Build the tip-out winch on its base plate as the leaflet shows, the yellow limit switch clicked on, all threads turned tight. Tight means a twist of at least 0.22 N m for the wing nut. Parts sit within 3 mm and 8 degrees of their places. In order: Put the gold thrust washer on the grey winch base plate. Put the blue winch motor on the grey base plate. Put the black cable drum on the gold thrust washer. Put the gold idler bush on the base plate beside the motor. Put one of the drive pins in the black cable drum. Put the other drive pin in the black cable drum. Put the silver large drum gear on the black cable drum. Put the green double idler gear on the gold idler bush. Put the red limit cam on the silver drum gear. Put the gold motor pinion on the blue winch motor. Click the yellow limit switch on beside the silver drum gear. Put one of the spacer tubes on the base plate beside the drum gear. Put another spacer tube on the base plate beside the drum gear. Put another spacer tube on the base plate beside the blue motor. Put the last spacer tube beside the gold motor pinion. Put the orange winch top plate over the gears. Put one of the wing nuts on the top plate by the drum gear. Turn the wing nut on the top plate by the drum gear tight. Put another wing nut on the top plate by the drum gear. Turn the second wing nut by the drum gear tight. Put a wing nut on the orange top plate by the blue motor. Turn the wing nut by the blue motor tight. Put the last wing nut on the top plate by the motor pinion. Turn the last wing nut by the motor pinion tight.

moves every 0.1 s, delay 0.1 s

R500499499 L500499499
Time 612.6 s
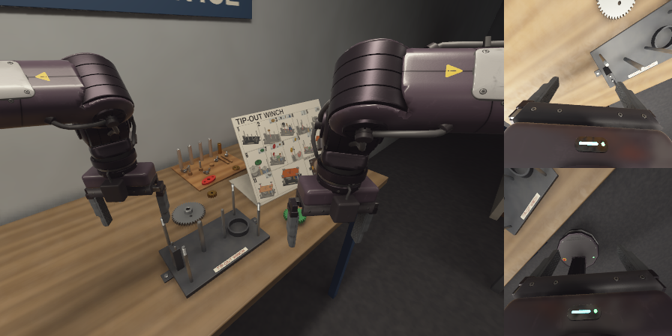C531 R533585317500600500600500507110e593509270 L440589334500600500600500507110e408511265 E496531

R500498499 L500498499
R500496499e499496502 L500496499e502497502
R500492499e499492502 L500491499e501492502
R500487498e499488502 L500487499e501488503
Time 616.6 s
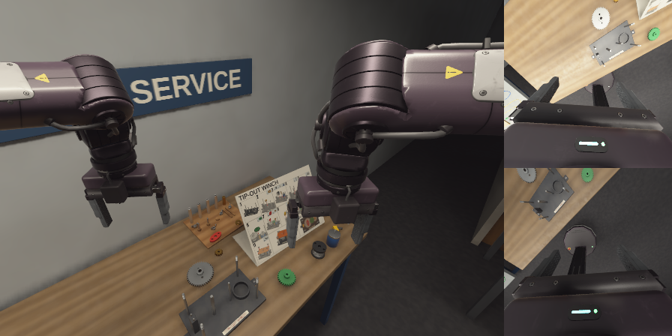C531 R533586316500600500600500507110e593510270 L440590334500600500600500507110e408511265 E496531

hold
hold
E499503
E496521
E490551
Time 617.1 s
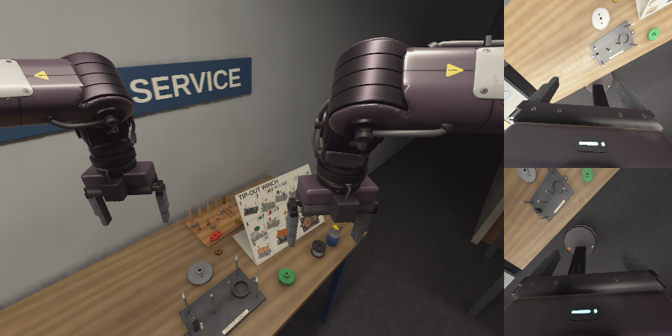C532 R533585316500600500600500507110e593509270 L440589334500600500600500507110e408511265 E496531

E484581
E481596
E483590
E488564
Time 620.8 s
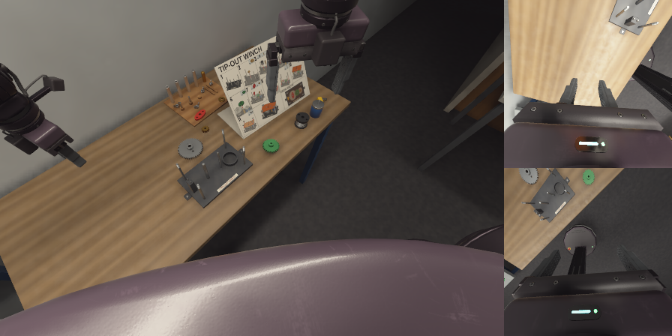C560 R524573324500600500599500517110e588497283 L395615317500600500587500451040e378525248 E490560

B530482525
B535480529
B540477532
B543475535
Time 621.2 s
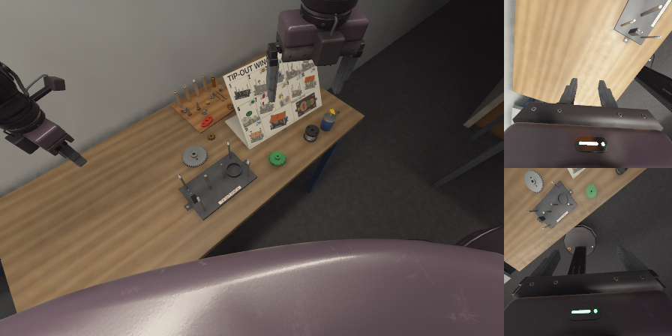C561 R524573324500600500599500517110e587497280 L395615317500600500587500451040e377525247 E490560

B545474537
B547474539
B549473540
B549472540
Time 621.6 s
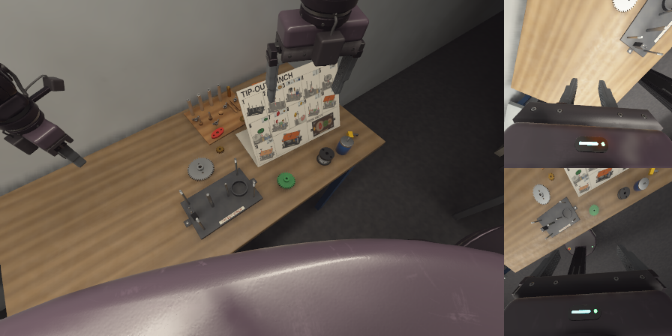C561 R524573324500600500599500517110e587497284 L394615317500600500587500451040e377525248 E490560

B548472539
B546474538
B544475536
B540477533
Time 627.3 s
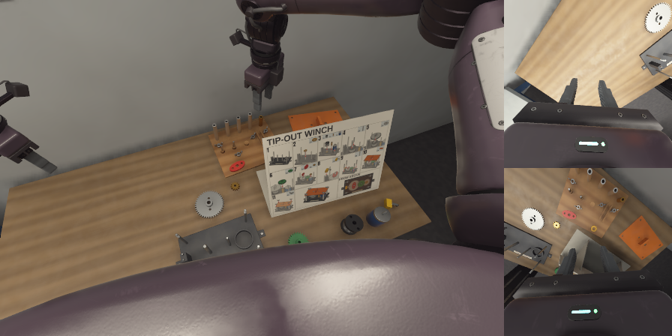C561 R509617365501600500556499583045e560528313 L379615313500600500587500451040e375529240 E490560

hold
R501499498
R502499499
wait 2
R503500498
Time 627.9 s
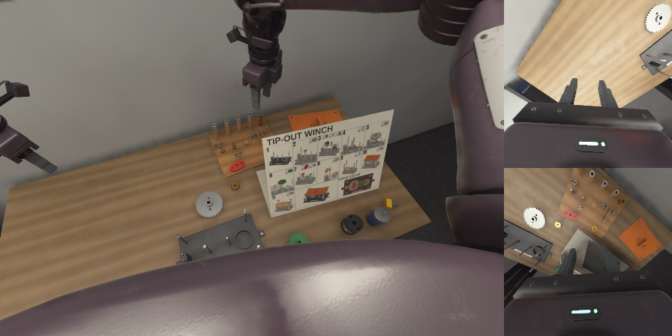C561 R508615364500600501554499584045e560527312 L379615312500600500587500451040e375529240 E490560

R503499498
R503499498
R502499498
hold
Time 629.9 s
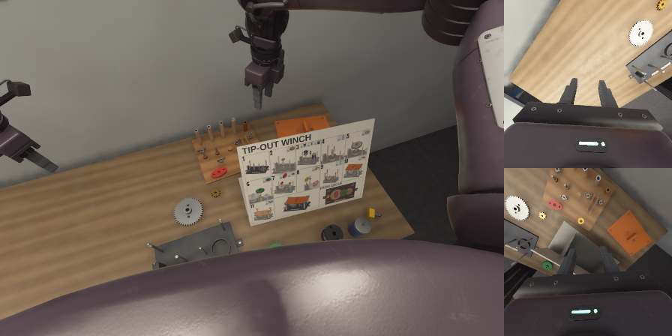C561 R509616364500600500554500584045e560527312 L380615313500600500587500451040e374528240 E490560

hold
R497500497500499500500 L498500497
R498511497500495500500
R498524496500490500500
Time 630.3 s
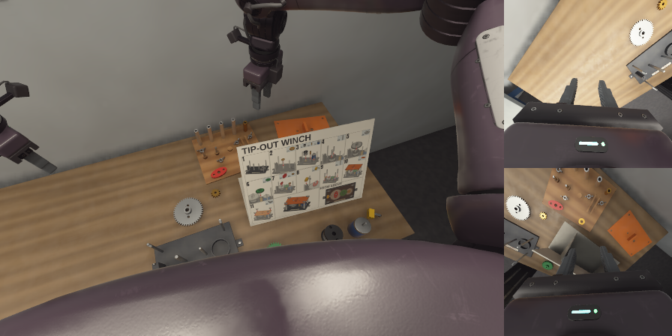C561 R508616364500600501553499585045e561527313 L380616312500600500587500451040e375529240 E490560

R496540494500484500500
R492553493500480500500
R489561493500480500500
R489563493500481500500
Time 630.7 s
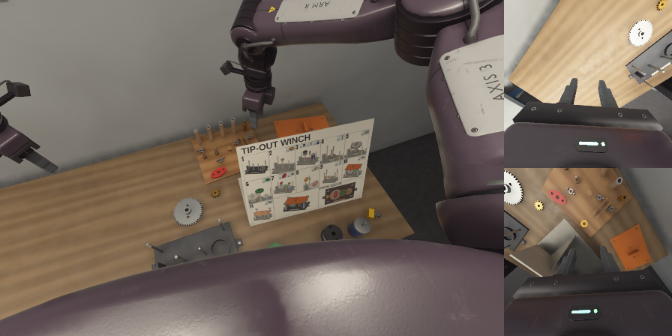C561 R504636362501600500530500596045e556535315 L379615313500600500587500451040e374529240 E490560

R491564493500484501500
R494563494501488501500
R498557496501492500500e482547496
R500548498501495500500
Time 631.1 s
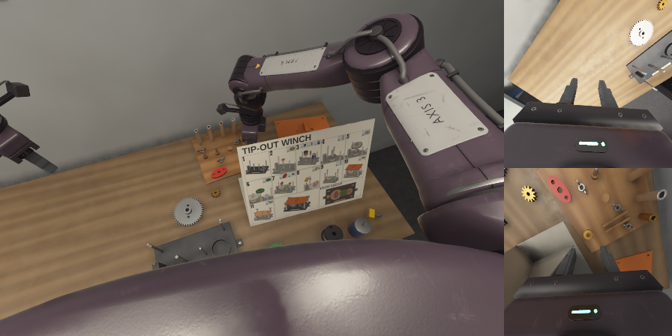C561 R501661360500600500509500600045e549552316 L380616312500600500587500451040e375529240 E490560

R502534498
R501521499501499501500
R501512499
R501506498500500500500e493513496
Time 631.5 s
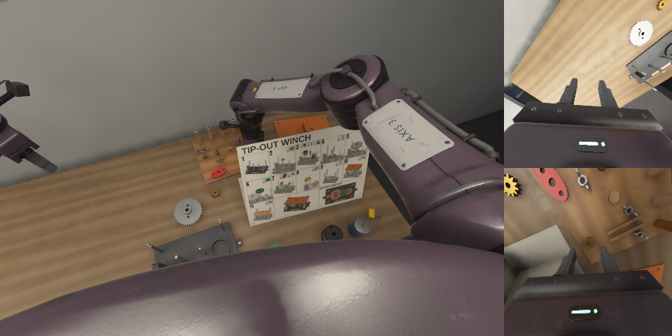C561 R500678360500600500504500600045e544565314 L380615312500600500587500451040e375529240 E490560

hold
hold
hold
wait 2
R502499498
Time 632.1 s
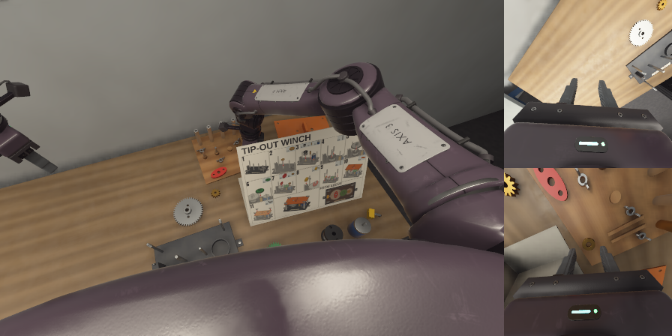C561 R500679359500600500504500600045e543568313 L380615312500600500587500451040e375529240 E490560

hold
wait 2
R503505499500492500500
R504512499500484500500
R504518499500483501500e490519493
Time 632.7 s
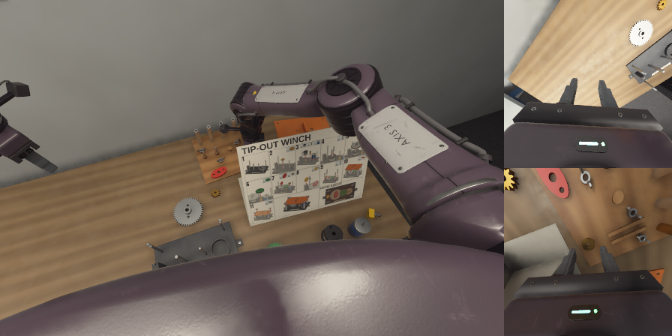C561 R500681360500600500496500600045e543568313 L380615313500600500587500451040e375529240 E490560

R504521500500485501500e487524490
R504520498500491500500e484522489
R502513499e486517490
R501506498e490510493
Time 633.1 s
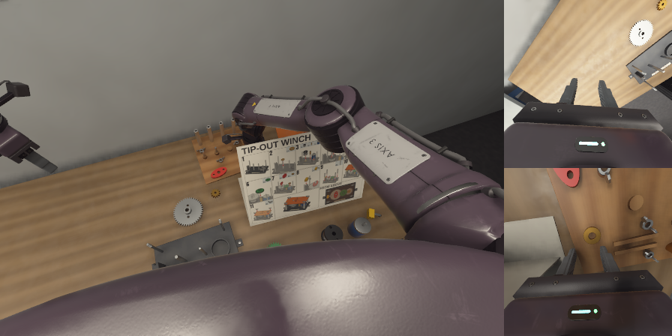C561 R501690360500600500478500598045e539576310 L380615312500600500587500451040e375529240 E490560

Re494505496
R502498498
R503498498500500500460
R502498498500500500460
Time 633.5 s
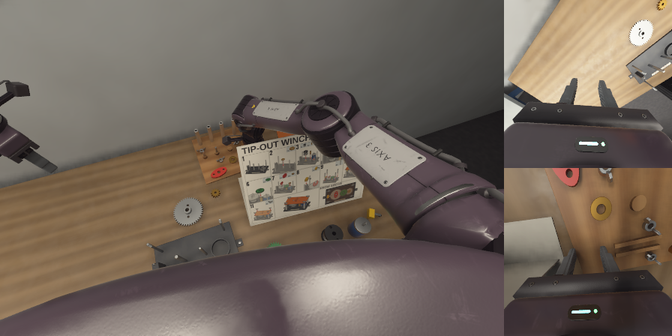C561 R501691360500600500478500598045e538578309 L380615312500600500587500451040e375529240 E490560

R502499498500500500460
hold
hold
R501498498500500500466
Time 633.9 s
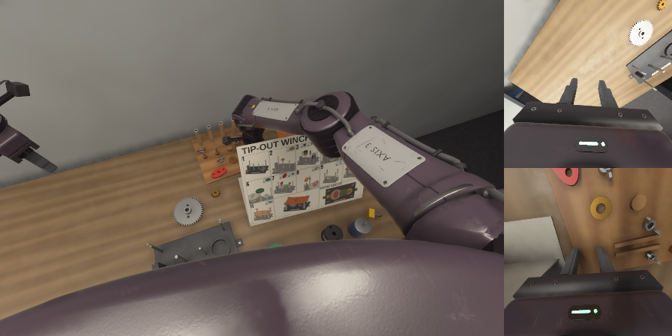C561 R501691360500600500478500598027e538578309 L380615313500600500587500451040e375529240 E490560

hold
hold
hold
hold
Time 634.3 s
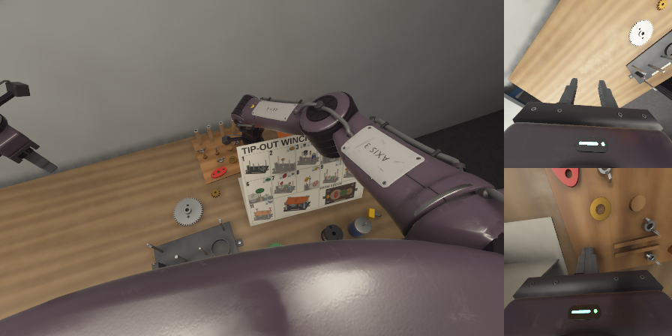C561 R501690360500600500478500598000e537578309 L380615312500600500587500451040e375529240 E490560

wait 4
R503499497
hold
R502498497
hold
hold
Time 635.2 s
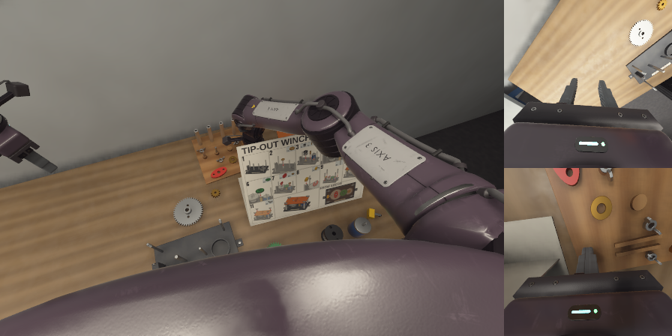C561 R501690360500600500478500598000e538578309 L380615312500600500587500451040e375529240 E490560

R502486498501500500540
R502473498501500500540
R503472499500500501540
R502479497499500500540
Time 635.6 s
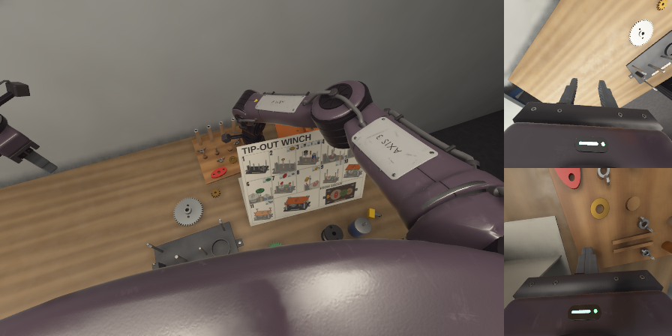C561 R502685360500600501478499598000e543573312 L380615312500600500587500451040e375529240 E490560

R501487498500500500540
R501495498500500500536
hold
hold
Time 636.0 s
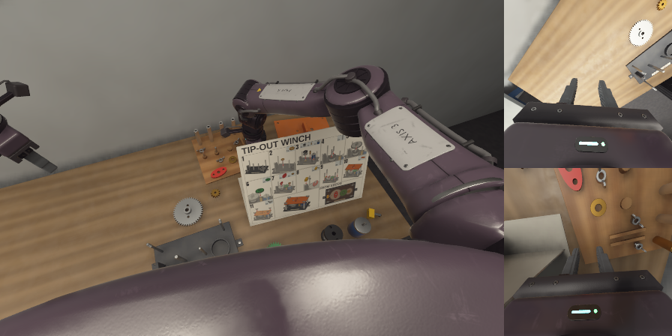C561 R501679360500600500478500598039e546569314 L380615313500600500587500451040e375529240 E490560

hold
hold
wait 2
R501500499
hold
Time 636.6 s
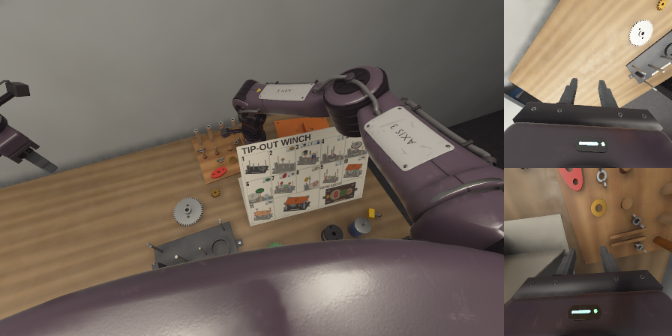C561 R501679360500600500478500598046e546569313 L380615312500600500587500451040e375529240 E490560

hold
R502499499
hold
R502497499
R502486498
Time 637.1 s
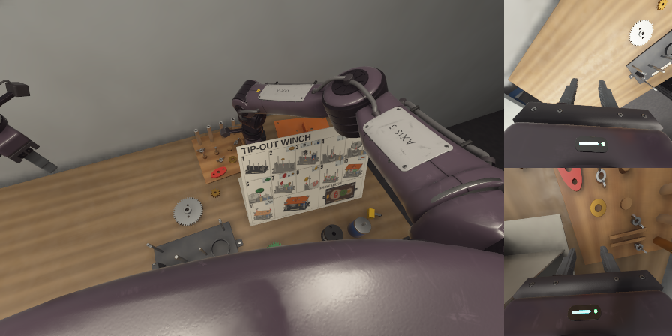C561 R501679360500600500478500598046e545569313 L380615312500600500587500451040e375529240 E490560

R502472499
R504456500
R507445500e515466507
R510439501
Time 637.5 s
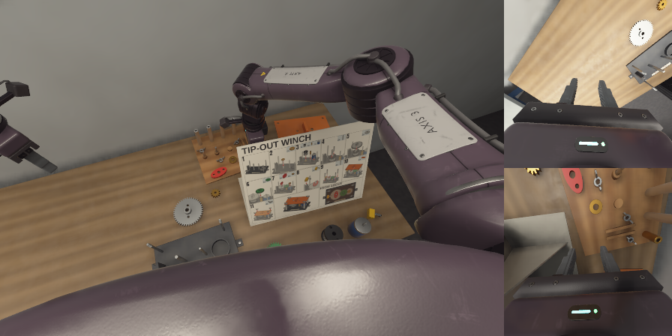C561 R502668360500600500478500598046e551562315 L380615312500600500587500451040e375529240 E490560

R514438502
R518439502
R522440501499500500507e520465496
R527442499e521459492
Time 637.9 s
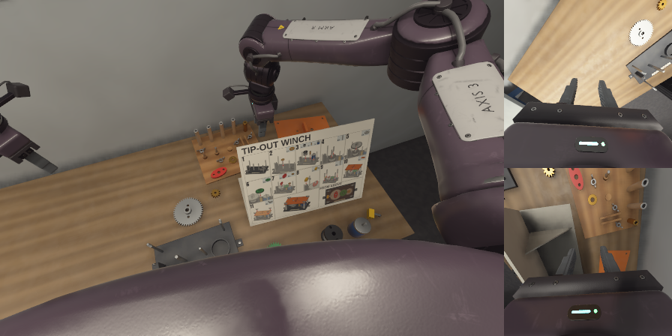C561 R508638361500600501478499598046e561546316 L380616312500600500587500451040e375529240 E490560

R533446494499500500513e523456488
R539453485e531463484
R543461476500500500520e538468479
R545474465e543477475
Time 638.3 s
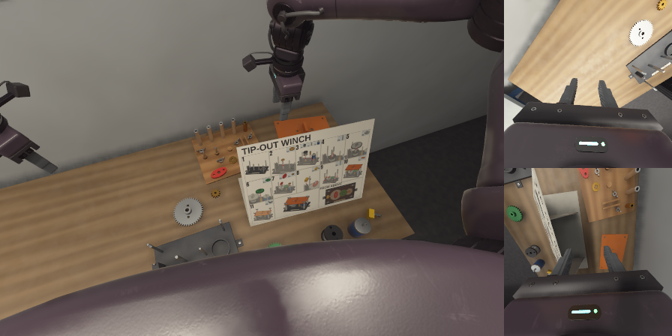C561 R521618359500600500478500598059e575528310 L380616312500600500587500451040e375529240 E490560

R543486456
R540500450
R536510448
R531519448e537514475
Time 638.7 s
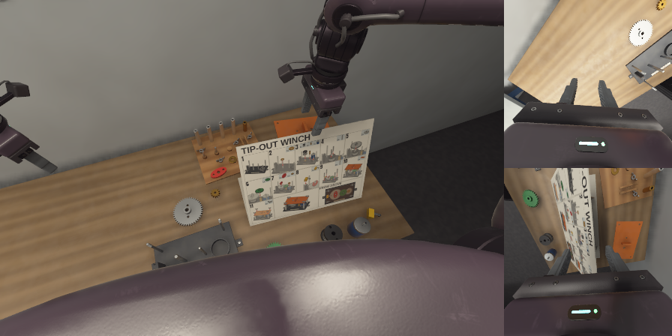C561 R540612338499600501478499598066e596523298 L379615313500600500587500451040e374529240 E490560

R527526449e530517477
R523534452
R520541455
R516547462
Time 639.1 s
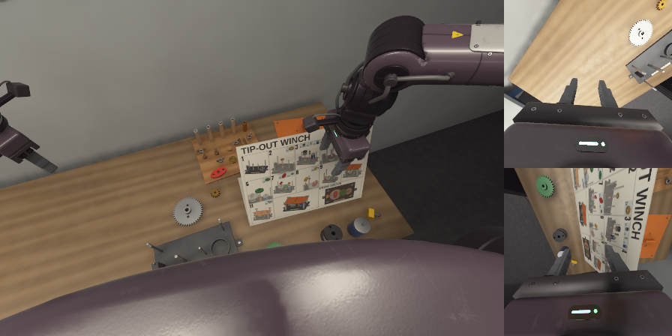C561 R551625317500600501478499598066e612531286 L379615313500600500587500451040e374529241 E490560

R512550470e510532494
R508548479e505533499
R505542488e500527504
R503531494e499518504
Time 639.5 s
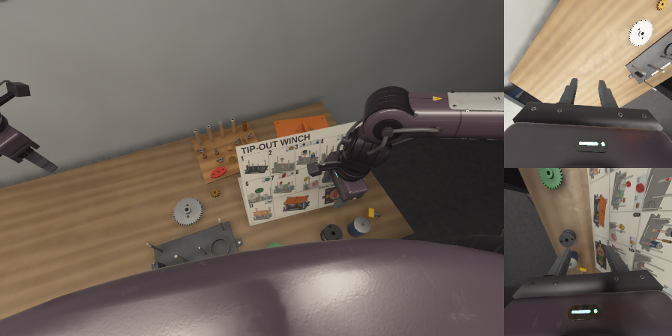C561 R555646306500600500478500598066e618545282 L379615313500600500587500451040e374529241 E490560

R501520497500500500500e499514503
R500509498
hold
R501500499
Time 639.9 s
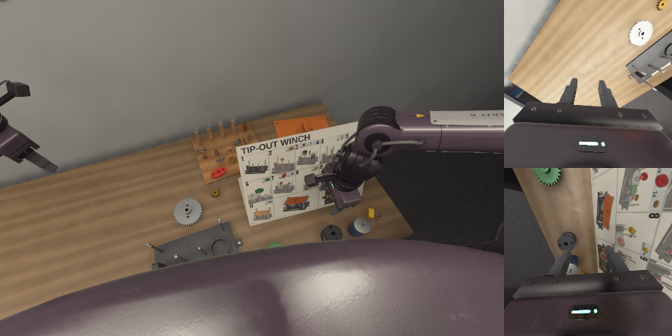C561 R555654304500600500478500598066e618551283 L379615313500600500587500451040e374529241 E490560

hold
B500498498
B502491491
B505478480
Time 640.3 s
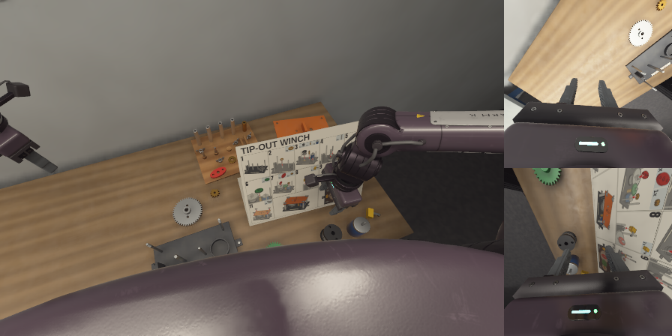C561 R556654305500600500478500598066e618551283 L379616313500600500587500451040e375529241 E490560

B506468471
B506466470
R506501501 B505475478
hold
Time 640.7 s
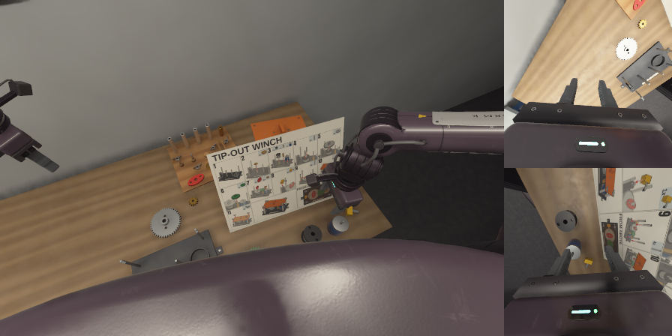C561 R556655304500600500478500598066e615551282 L380615313500600500587500451040e372528239 E490560

hold
hold
hold
hold
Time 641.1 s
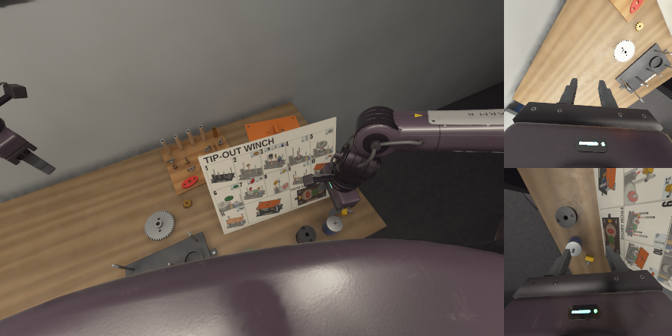C560 R555654304500600500478500598066e618551284 L378616312501600500587500451040e375529241 E490560

hold
hold
hold
hold
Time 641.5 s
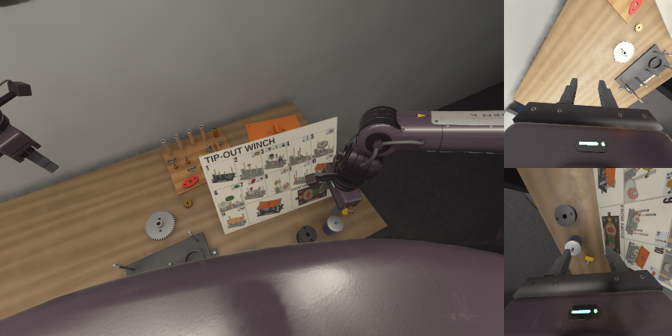C561 R555655305500600500478500598066e617551282 L379615313500600500587500451040e373528241 E490560

hold
L506504503500504500500
L520508510500508500500
L534513517500513500500
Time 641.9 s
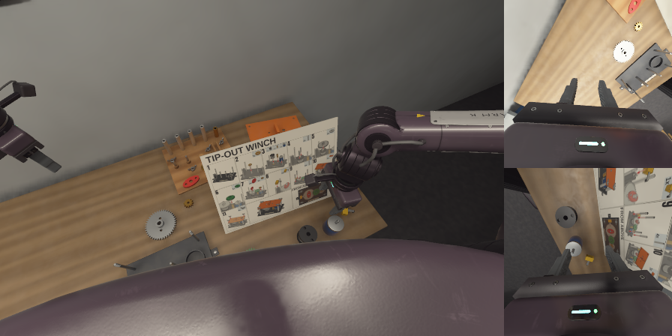C560 R556654305500600500478500598066e619551283 L382617315500600500585500447040e376528243 E490560

L543517522500517500503e511503533
L548521525500520500500e514508538
L548524525501520500505e517511540
L548525525501520500500
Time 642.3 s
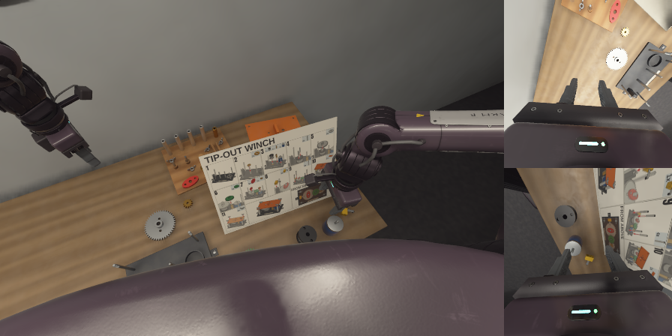C561 R555654305500600500478500598066e617551283 L400625324500600500568500427044e379529255 E490560

L547526525501520499500
L547527524501520499500
L547528524501520499500
L546530524500519500500
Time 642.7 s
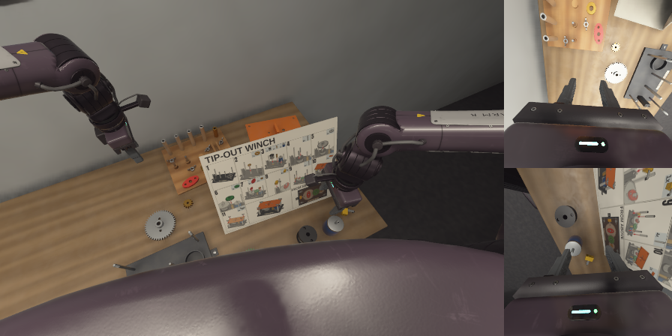C561 R555654304500600500478500598066e618551283 L421637335500600500543500410045e390534273 E490560

L544532524500519500500
L542535523501518500500
L540537521502517500500e542533526
L536540519501516500500e543538521
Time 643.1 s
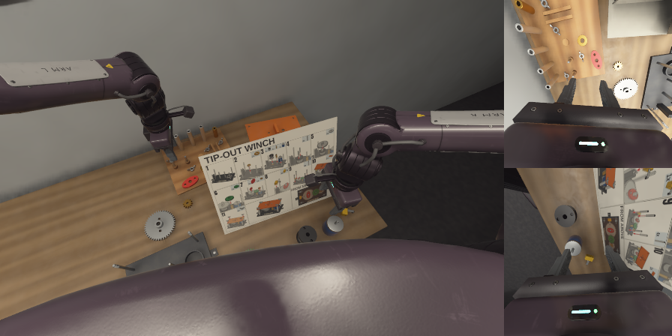C561 R555654304500600500478500598066e617551282 L440653346500600499516499401045e407543288 E490560

L530543516501513500500
L521541512501510500500
L512536507501506500500e530535504
L504528503
